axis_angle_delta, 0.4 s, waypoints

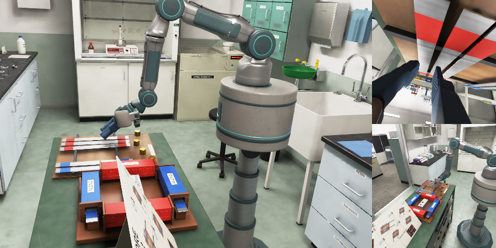R 647 215 934, 69 27 -67, -37 93 0, 34. Base. Camera 172 1477 1492, 9 -93 -35, -99 -12 6

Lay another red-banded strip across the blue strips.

position: 1.2 -0.8 -0.2; rotation: -0.41 -0.40 -0.82 0.2
base: 0.0 -0.1 0.0
